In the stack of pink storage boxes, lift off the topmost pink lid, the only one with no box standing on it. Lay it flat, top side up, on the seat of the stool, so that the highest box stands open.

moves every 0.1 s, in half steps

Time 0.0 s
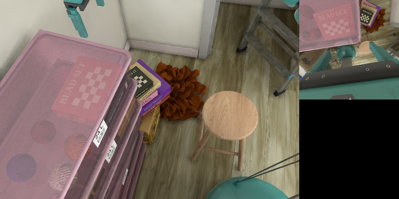C561 R450631386500600500528500596110e504573382

R502498496
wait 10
R490502493502494508460
R477508489501488514460
R465514484503482520460
R457518480505478526460
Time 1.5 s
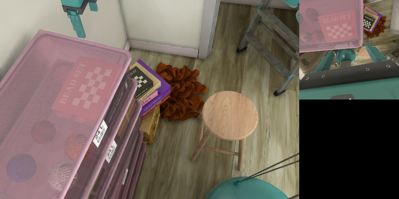C561 R445633385491600501520501598081e505577381

R455518478505476528460
R455516478505476528460
R463506478507478522460
R475500483505486516471
R487506487501492510500e473602451
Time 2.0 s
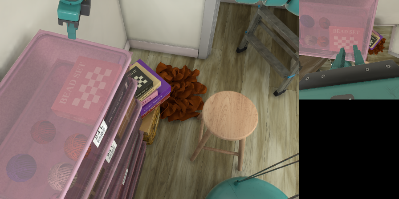C561 R434636380471596501500499600025e507588377

R490510491502494508500e475588445
R490514491504494508500e483564451
R489512487505492510500e488546455
R483510481509488514500e485550437
R477516473513484517500e484556419
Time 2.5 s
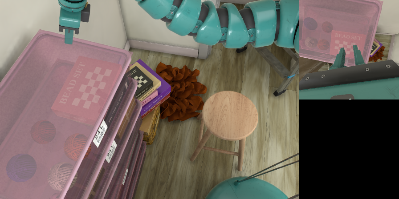C561 R431639378461592501492495600025e502605363

R480522467517482517500e483560401
R486522461523482519500e490558381
R496522458527484519500e503552372
R508520456529488516500e507544374
R516518457529490514500e516544377
